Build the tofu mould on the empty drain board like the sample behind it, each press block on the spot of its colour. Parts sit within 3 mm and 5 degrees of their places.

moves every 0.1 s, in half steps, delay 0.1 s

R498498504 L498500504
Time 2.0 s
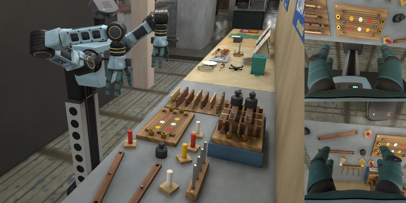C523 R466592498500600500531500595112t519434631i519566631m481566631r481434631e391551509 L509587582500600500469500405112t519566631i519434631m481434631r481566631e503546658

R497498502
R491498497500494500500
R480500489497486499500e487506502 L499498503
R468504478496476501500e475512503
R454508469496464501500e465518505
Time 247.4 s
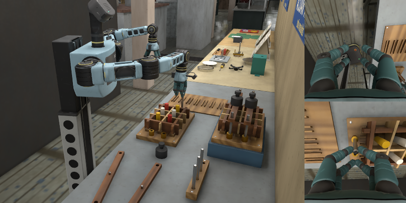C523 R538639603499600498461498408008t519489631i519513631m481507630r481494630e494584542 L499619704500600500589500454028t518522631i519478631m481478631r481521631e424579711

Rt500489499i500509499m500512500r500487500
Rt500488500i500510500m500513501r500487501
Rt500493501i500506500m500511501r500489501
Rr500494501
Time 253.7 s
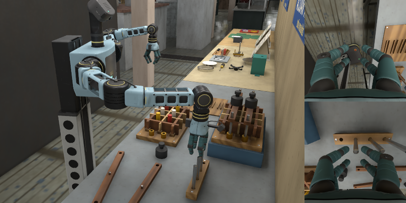C523 R543644467500600500461500408023t519481631i519520631m481520631r481480631e466588471 L499619703500600500589500454028t518522631i519478631m481478631r481521631e424579711

Rt500506500i500496500m500496500r500505500
Rt500506500i500496500m500496500r500505500
Rt500506499i500496500m500496500r500505500
Rt500506499i500496500m500496500r500505500
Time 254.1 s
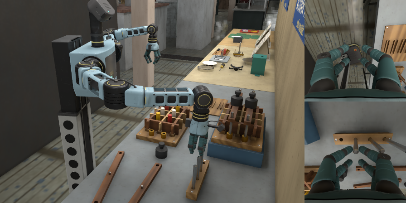C523 R543644467500600500461500408013t519487631i519516631m481515631r481485631e466588471 L499619703500600500589500454028t518522631i519478631m481478631r481521631e424579711

Rt500501500i500501500m500496500r500505500
Rm500496500r500505500
Rm500496500r500505500
Rm500496500r500505500
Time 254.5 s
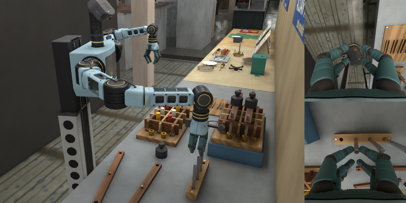C523 R543644467500600500461500408010t519490631i519516631m481511631r481491631e466588471 L499619703500600500589500454028t518522631i519478631m481478631r481521631e424579711

Rm500496500
Rm500495500
Rt500509496i500487495m500488494r500512494
Rt500518491i500474487m500476485r500525484
Rt500524486i500465479m500467475r500534474
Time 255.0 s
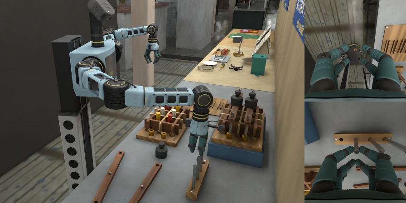C523 R543644467500600500461500408007t519491631i519515630m481506631r481495631e466588471 L499619703500600500589500454028t518522631i519478631m481478631r481521631e424579711

R498492500
R498480500i500466479
R496456502
R497428504
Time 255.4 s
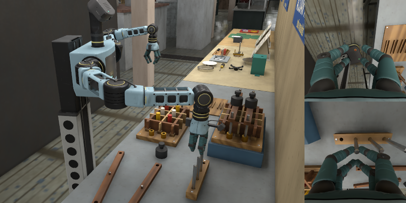C523 R543642467500600500461500408005t519493630i519514630m481505630r481496630e466588471 L499619703500600500589500454028t518522631i519478631m481478631r481521631e424579711

R494404521
R491394545e502460504
R489398576e503460506
R484412601
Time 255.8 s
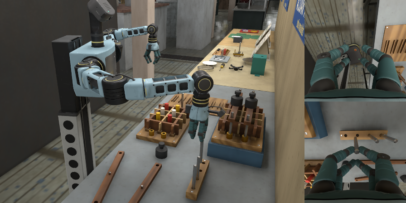C523 R542630470500600500461500408005t519493630i519514630m481505630r481496630e466583471 L499619703500600501589500454028t518522631i519478631m481478631r481521631e424579711

R481432621500500502500
R478448634
R479462640
R477472644
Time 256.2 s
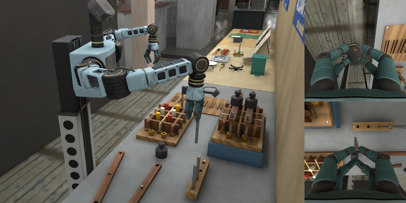C523 R540618487500600499461499408005t519493630i519514630m481505630r481496630e466579472 L499619703500600500589500454028t518522631i519478631m481478631r481521631e424579711

R478480646
R476486646500500502500
R476492648
R478496648e546488547
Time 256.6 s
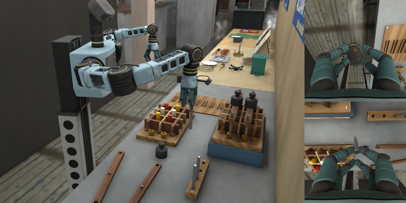C523 R537614513500600498461498408005t519493630i519514630m481505630r481496630e471577476 L499619703500600501589500454028t518522631i519478631m481478631r481521631e424579711

R478498648e549484554
R476500648
R476500646
R476500646
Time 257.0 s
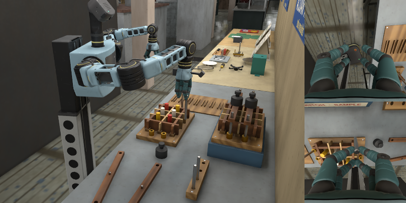C523 R534614536499600498461498408005t519493630i519514630m481505630r481496630e479575484 L499619704500600500589500454028t518522631i519478631m481478631r481521631e424579711

R478498646500500500500
R478498646
R476498646
R475498644
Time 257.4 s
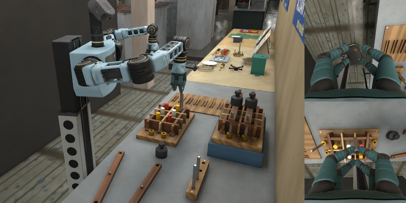C523 R530614560499600498461497408005t519493630i519514630m481505630r481496630e487573497 L499619704500600501589500454028t518522631i519478631m481478631r481521631e424579711

R475500644
R477502644
R477506644
R477516642500500500500
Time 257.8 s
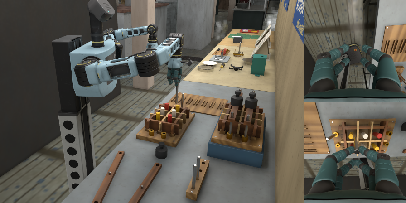C523 R527614583499600497461497408005t519493630i519514630m481505630r481496630e493572514 L499619704500600501589500454028t518522631i519478631m481478631r481521631e424579711

R478530634
R480550619
R485562592
R489570560
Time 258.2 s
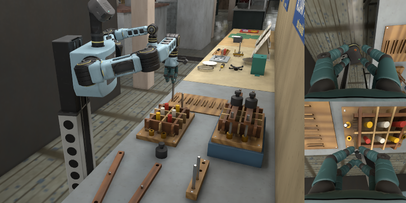C523 R524620604498600497461496408005t519493630i519514630m481505630r481496630e494573534 L499619704500600500589500454028t518522631i519478631m481478631r481521631e424579711

R494566531
R495552511
R496534502t500521488i500466478
R498516498
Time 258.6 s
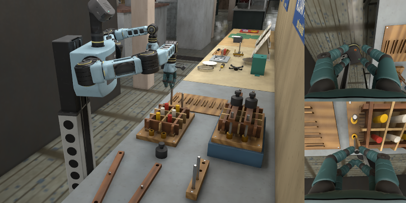C523 R523630610498600497461497408005t519493630i519514630m481505630r481496630e494577541 L499619704500600500589500454028t518522631i519478631m481478631r481521631e424579711

hold
hold
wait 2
R498498498
hold
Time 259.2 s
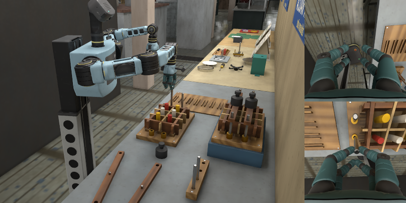C523 R523631610499600497461497408005t519493630i519514630m481505630r481496630e494579540 L499619704500600500589500454028t518522631i519478631m481478631r481521631e424579711

R498500500
R498502500500500498500
R498506500
R498510500
R498512498
R498512498
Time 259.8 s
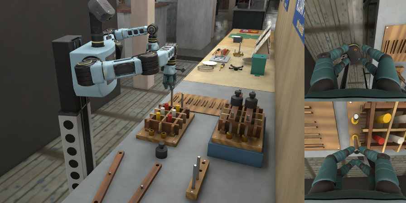C523 R524632610499600497461497408005t519493630i519514630m481505630r481496630e494579541 L499619704500600500589500454028t518522631i519478631m481478631r481521631e424579711

R498512498
R498512498
R498512498
R498514498
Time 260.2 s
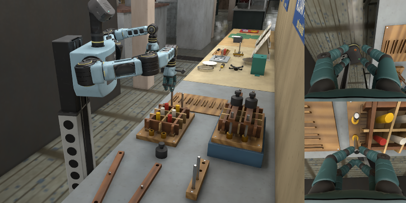C523 R524634610499600497461497408005t519493630i519514630m481505630r481496630e494580541 L499619704500600500589500454028t518522631i519478631m481478631r481521631e424579711

R498514498
R498514498
R498512498
R496512499
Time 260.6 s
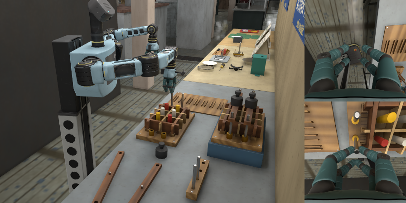C523 R524637610499600497461497408005t519493630i519514630m481505630r481496630e494581541 L499619704500600500589500454028t518522631i519478631m481478631r481521631e424579711

R496512499
R498512496
R498508496
hold
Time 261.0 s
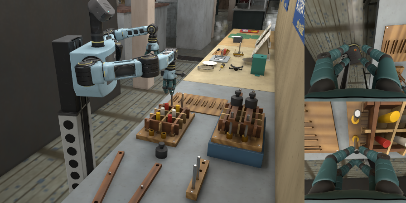C523 R524639610499600497461497408005t519493630i519514630m481505630r481496630e494582541 L499619704500600500589500454028t518522631i519478631m481478631r481521631e424579711

hold
R498502498t500516492i500473485m500475484r500526483
Rt500506497i500490496m500491495r500510495
Rt500499500i500501500m500501500r500499500
Rt500497500i500503500m500503500r500497500
Rt500495500i500505500m500504500r500495500
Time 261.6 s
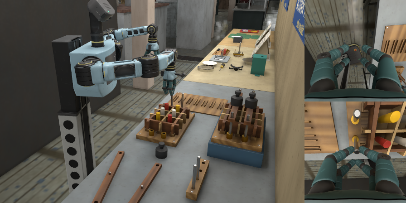C523 R524640610500600497461497408009t519491630i519516630m481507631r481494631e494582541 L499619704500600500589500454028t518522631i519478631m481478631r481521631e424579711

Rt500487500i500512500m500513500r500485500
Rm500513500
Rt500492500i500504500
Rt500498501i500497500m500505500
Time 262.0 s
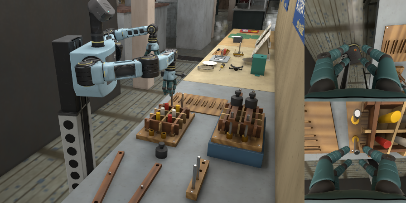C523 R524640610500600497461497408031t519479630i519526630m481518631r481481631e494582541 L499619704500600500589500454028t518522631i519478631m481478631r481521631e424579711

hold
R498496498r500499500
R498486498
R498470496
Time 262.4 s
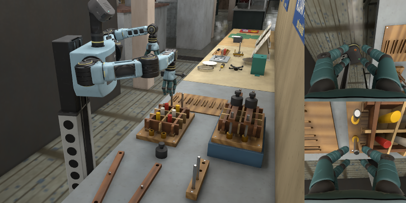C523 R524640610499600497461497408028t519478631i519522630m481521631r481478631e494582541 L499619704500600500589500454028t518522631i519478631m481478631r481521631e424579711

R498450484i500500501
R500434468
R504432433
R506438401
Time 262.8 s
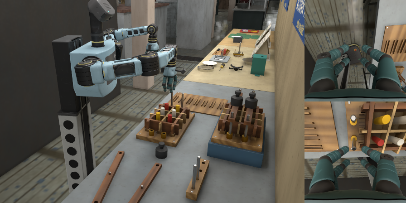C523 R524632608500600497461497408028t519478631i519522631m481521631r481478631e494579539 L499619704500600500589500454028t518522631i519478631m481478631r481521631e424579711

R509454372502500500500
R509468358
R510482350
R510492348
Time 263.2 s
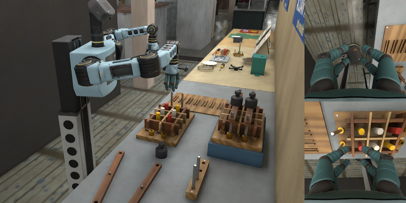C523 R526625589500600499461499408028t519478631i519522631m481521631r481478631e494576522 L499619703500600500589500454028t518522631i519478631m481478631r481521631e424579711

R510496348
R510500348
R509500346
R509500346
